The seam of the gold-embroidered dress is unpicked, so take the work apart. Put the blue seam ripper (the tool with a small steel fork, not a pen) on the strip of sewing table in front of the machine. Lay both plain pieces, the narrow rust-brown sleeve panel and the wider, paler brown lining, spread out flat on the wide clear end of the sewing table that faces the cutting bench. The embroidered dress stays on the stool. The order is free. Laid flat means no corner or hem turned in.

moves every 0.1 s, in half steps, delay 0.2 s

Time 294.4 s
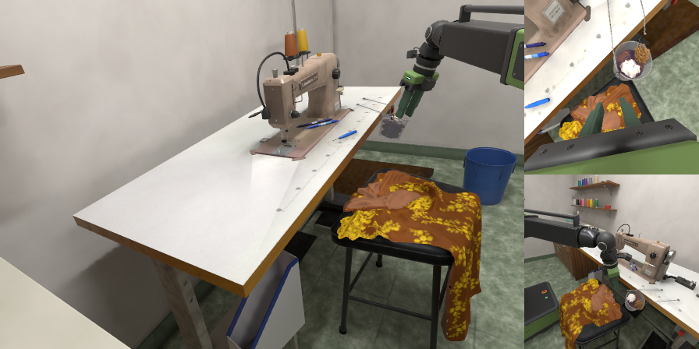C528 R613600514477595522585509552035e626537475

hold
hold
R500500502502498500500
hold
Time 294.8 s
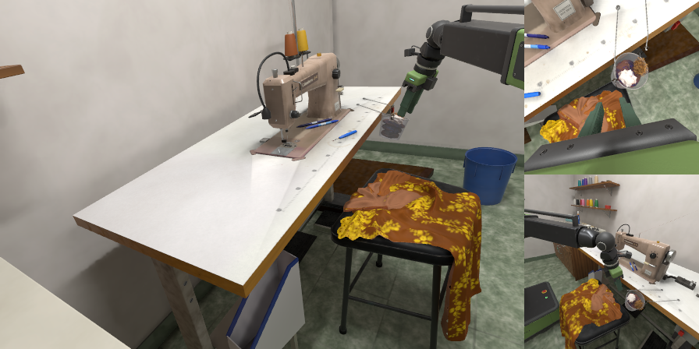C528 R614600517479594526579500561035e627537474

R500500500
hold
R500502500
R500510500e500510500
R500522500e500522500
R500534500e500534500
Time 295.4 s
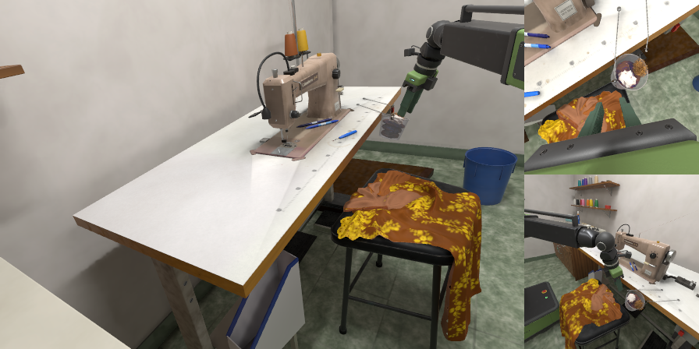C528 R614600517479594527579500562035e627537474

R500546500e498544500
R500558500e496552503
R500568500e495556507
R500570500e495558505
